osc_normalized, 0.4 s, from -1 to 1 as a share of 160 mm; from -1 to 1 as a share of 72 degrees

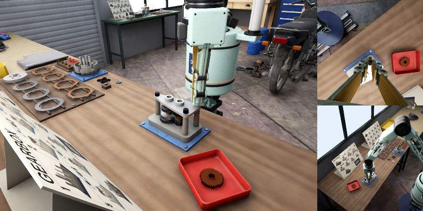R 614 330 950, 0 0 -100, 70 72 0, 12. Base. Camera 1080 636 1245, -61 -61 -50, -69 72 -3

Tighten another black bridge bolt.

[0.004, -0.003, -0.001, 0.000, -0.001, -0.491, 1.00, 0.000, 0.000, 0.000]
